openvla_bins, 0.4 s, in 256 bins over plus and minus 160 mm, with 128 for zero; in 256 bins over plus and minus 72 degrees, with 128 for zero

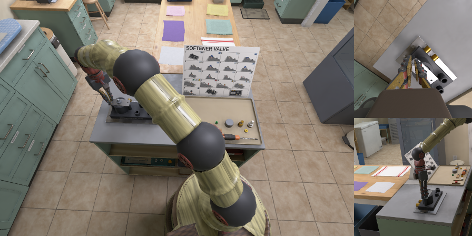R -369 -103 921, -1 52 85, 71 -60 37, 8. Camera 861, 1 -52 -86

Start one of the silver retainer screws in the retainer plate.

132 127 128 128 173 201 13
